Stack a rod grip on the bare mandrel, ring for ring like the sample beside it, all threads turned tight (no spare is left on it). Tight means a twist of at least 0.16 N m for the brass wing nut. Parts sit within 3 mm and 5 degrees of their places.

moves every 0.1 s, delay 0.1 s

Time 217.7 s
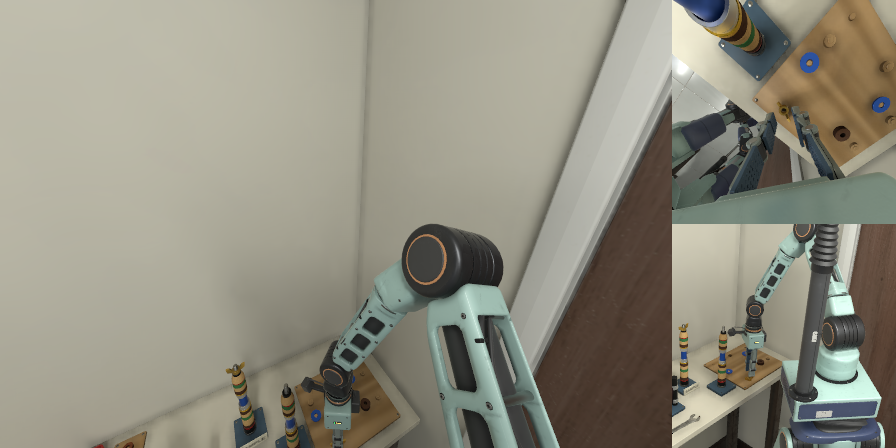C522 R501686335500600500506500600029e536538313

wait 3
R500503500500496500500
R499506500500492500500
R499508500500491500500
R499509500500491500500
R500513500500494500500
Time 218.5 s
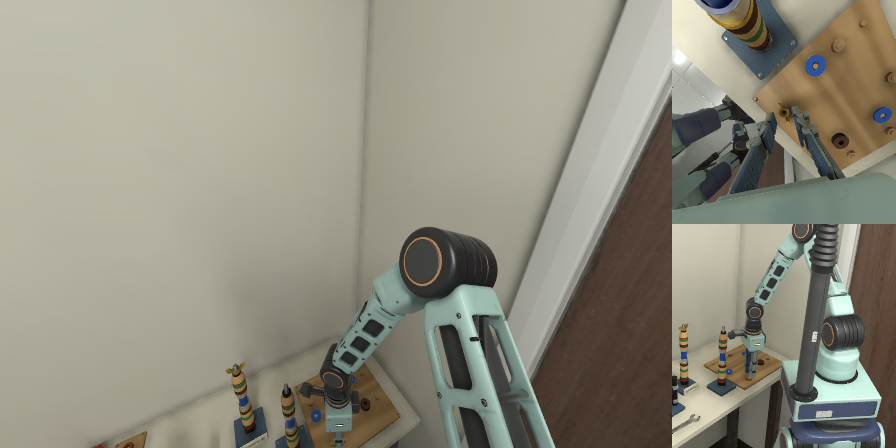C522 R501689335500600500493500600029e536540315

R500517500
R500512500
hold
hold
hold
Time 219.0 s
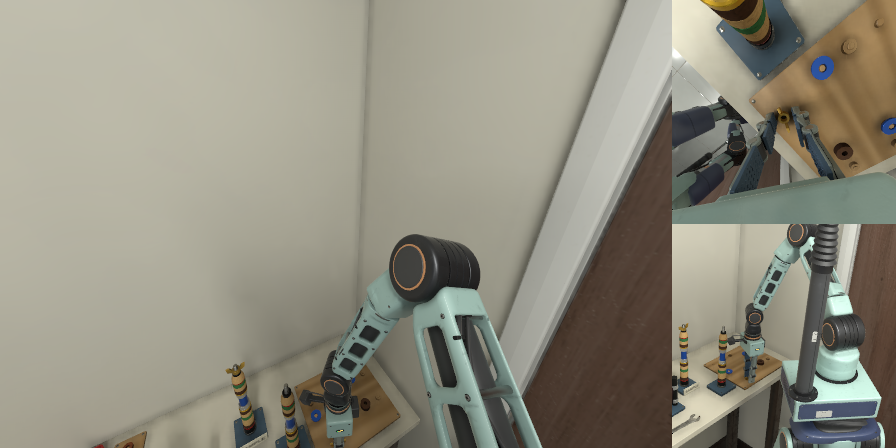C522 R501694335500600500492500600029e533543318

hold
R500501500
R500502500
R500502500
R500500500
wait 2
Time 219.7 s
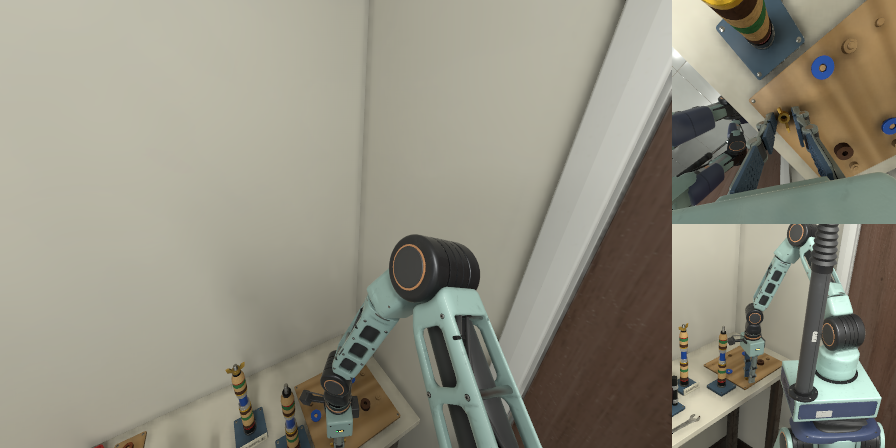C522 R501694335500600500492500600029e533543318

hold
hold
hold
hold
R500499500500500500482
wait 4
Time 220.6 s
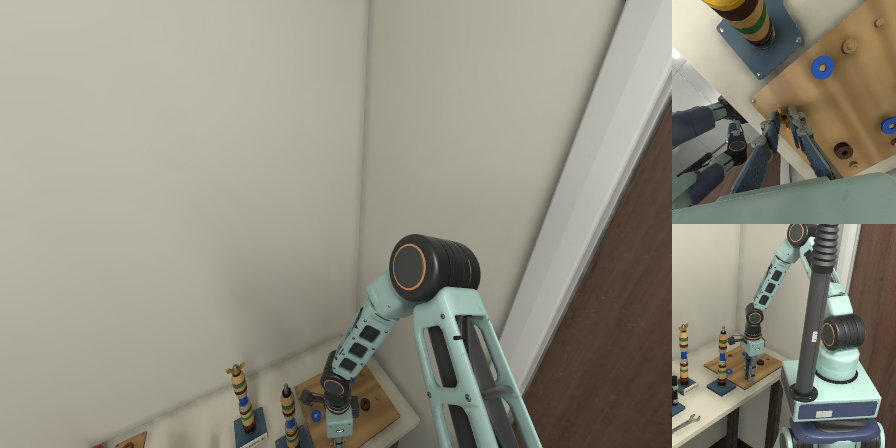C522 R501694335500600500492500600018e533543317

hold
R500500500500500500490
hold
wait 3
R500485500500505500500
R500470499500510500500
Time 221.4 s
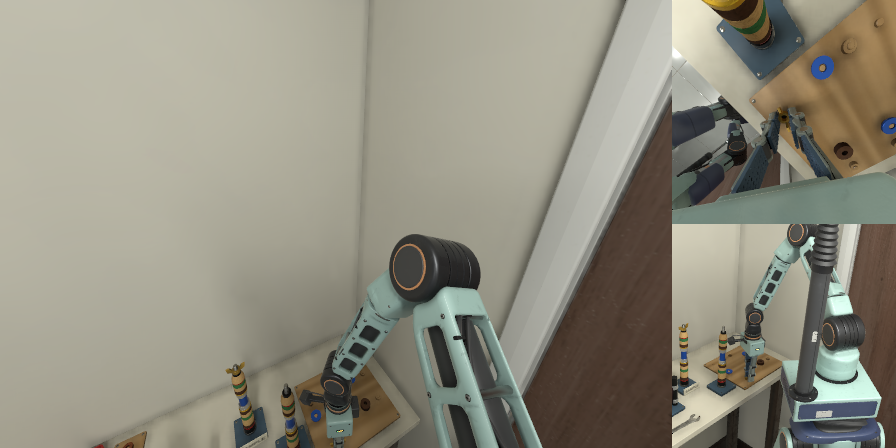C522 R501693335500600500493500600018e534541316

R500457499500514500500
R500450500499517500500
R499448500499518500500
R497449501500519500500
R494451503500520500500
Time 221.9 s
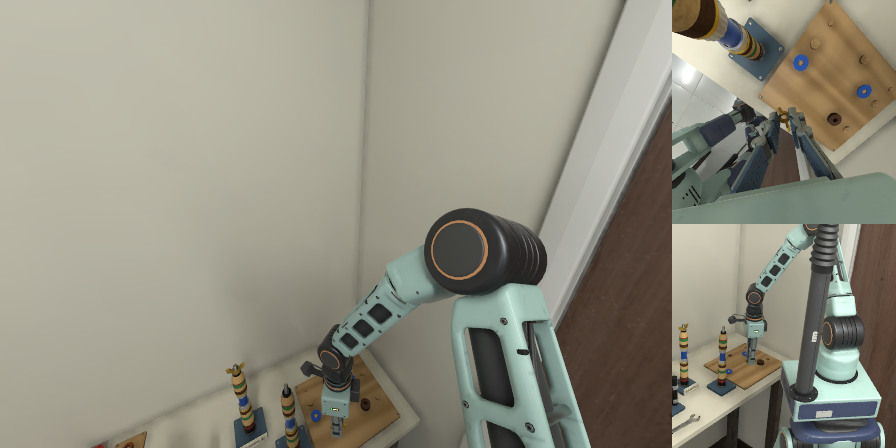C522 R501667335500600501522499597018e541525299

R491454504499519501500
R489457505499518501500
R486459507499519500500
R482461509500519500500
R479464510500519500500
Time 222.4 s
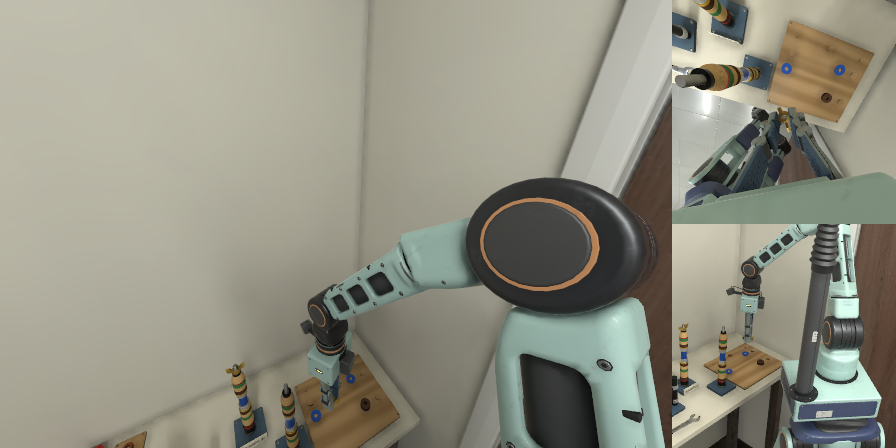C522 R495643338500600500555500583018e539517286

R477469511500519500500
R474472512500519500500
R472476511500519501500
R472480508500518501500
R471485502500518500500
